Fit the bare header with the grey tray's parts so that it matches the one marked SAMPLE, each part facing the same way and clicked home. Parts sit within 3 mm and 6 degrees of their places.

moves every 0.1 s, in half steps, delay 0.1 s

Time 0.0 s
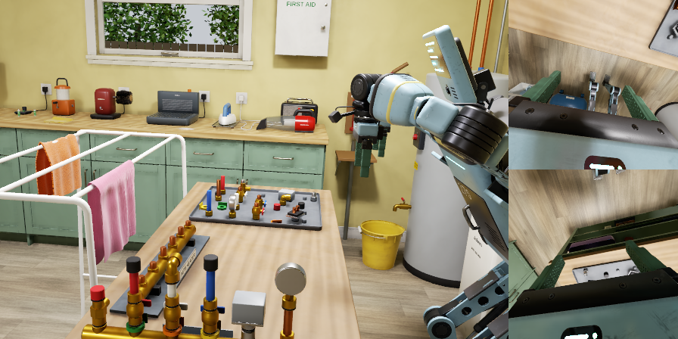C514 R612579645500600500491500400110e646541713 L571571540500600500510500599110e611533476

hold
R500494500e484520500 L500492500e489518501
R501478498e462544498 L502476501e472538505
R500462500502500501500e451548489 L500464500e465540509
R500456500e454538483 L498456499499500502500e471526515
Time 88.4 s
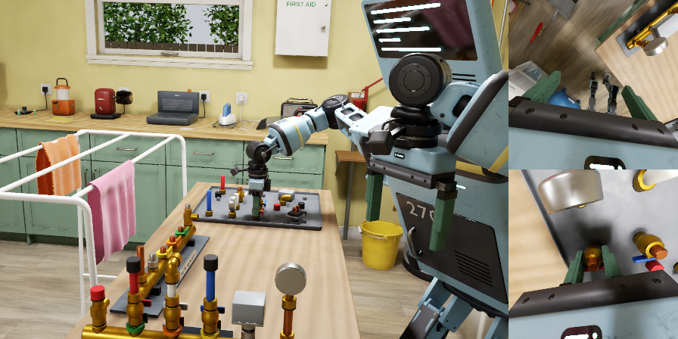C514 R504631616500600499511501599030e571543635 L553559403500600500451500587110e615538372

R500490500
R500476500
R500462500
R500454500
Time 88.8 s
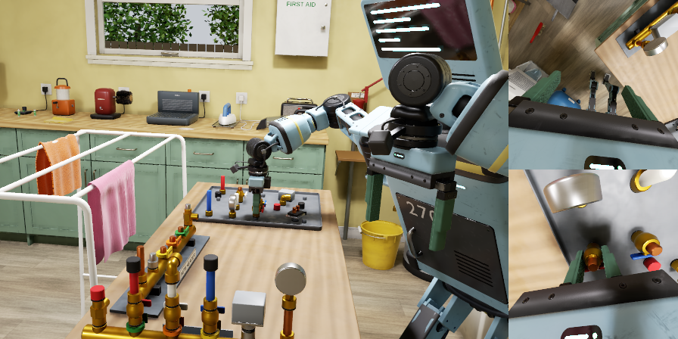C514 R504626616500600499512501599030e573541635 L553559403500600500451500587110e615538372

R500458500
R500470500
R498486499
hold
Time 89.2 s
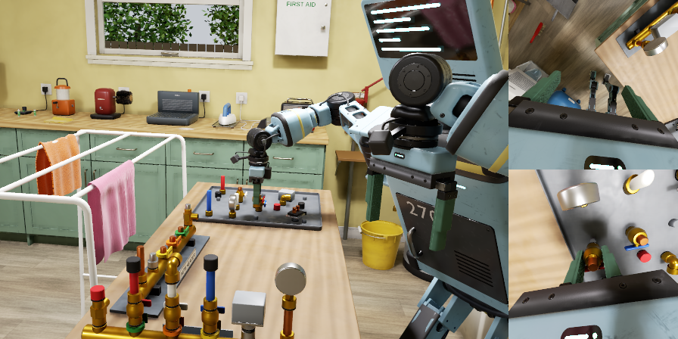C514 R504619616500600499511501599030e575540635 L553559403500600500451500587110e615538372

R500498500
hold
R500496497
R489488485
R478478470e477516499
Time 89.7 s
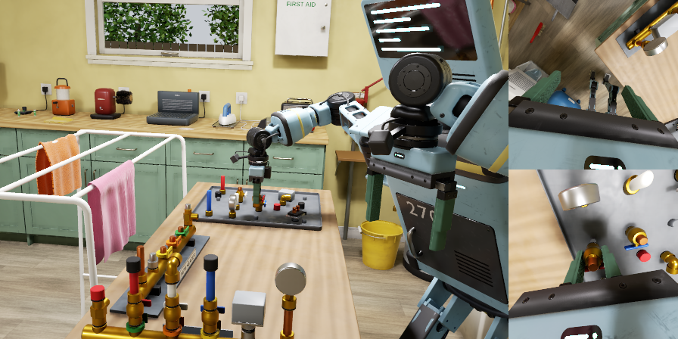C514 R503619616500600499511501599030e574540635 L553559403500600500451500587110e615538372

R463468451501502498500
R451462435
R444462427
R441464424
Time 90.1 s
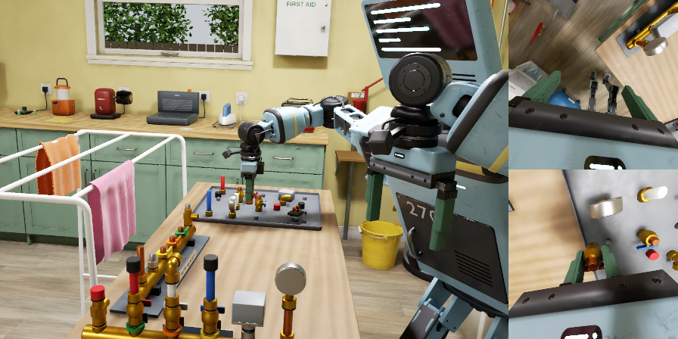C514 R494612604501600500512500599030e562545633 L553559403500600500451500587110e615538372

R441464422499502502500
R440466420
R440468420
R440472420500502500500
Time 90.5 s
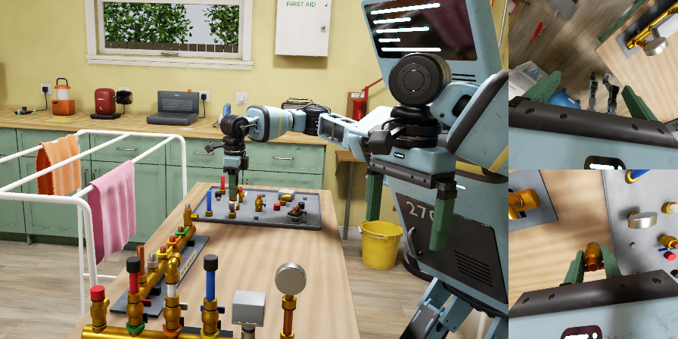C514 R481604586500600499513501599030e544554626 L553559403500600500451500587110e615538372

R439474417
R439478417e416536432
R438484416e421528423
R438486416502502501500
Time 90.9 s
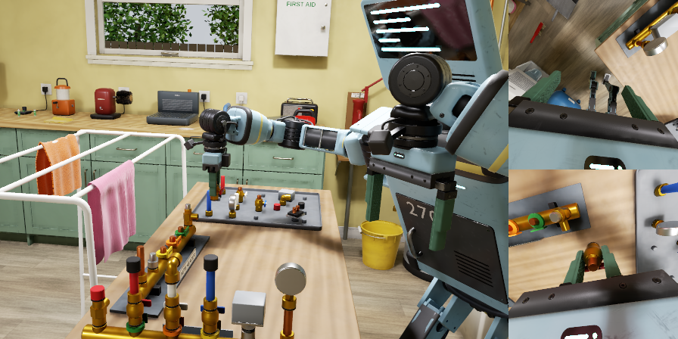C514 R468599568501600499514501599030e526563611 L553559403500600500451500587110e615539372

R439500417
R441512422
R451528435
R463542451
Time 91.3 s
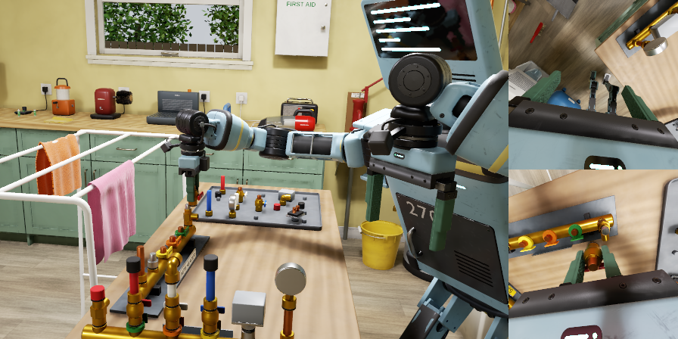C514 R455600550501600500515500599030e514567593 L553559403500600500451500587110e615538372

R477546472
R491542489
R498526499
hold
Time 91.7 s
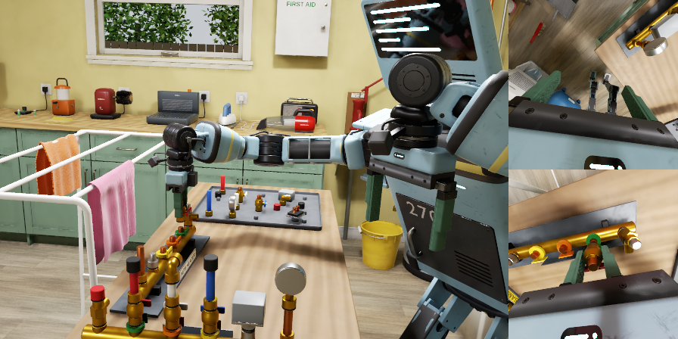C514 R451609545501600500515500599030e512570589 L553559403500600500451500587110e615538372

hold
R500498500
hold
R499504502
R499508502
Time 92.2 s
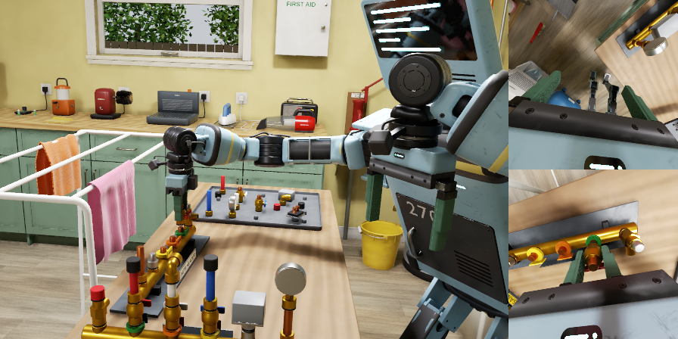C514 R450610545500600499515500599030e512570589 L553559403500600500451500587110e615538372

R502512501
R502514501
R500516500
R500518500
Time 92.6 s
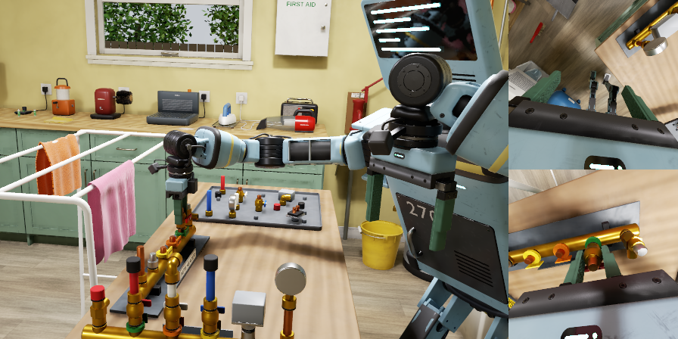C514 R450613545501600499515500599030e512571589 L553559403500600500451500587110e615538372

R500522500
R500528500
R500530500
R500532500
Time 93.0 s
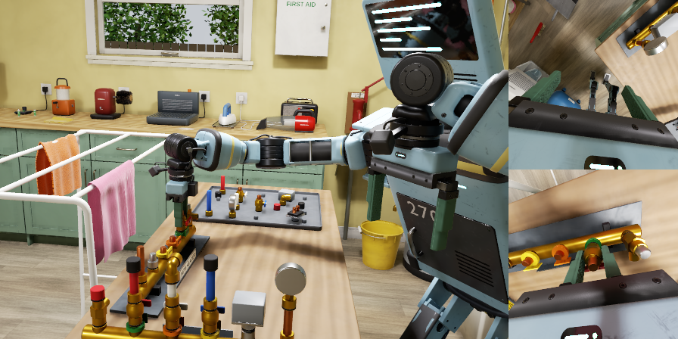C514 R450615545500600499515501599030e513572590 L554559403500600500451500587110e615538372

hold
R500522500
R500514500
R500504500
R500498500
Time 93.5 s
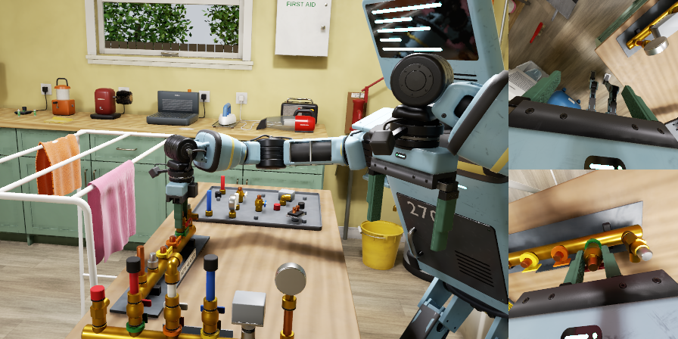C514 R450615545500600499515501599030e513572590 L553559403500600500451500587110e615539372

R500496500
R500494500
hold
hold
R500498500
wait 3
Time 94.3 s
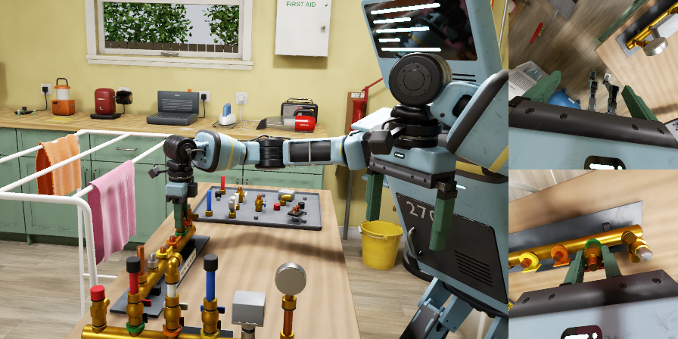C514 R450615545501600499515501599030e513572589 L553559403500600500451500587110e615538372

R500500500500500500511
hold
hold
hold
R500492500
